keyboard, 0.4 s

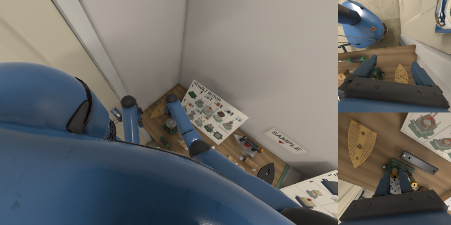R 15 798 376, 0 100 -1, 99 0 -12, 27. L -208 746 327, 0 100 0, -47 0 88, 94. Base. Camera 903, 0 89 46, 100 0 0

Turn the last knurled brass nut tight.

R> q14 x17
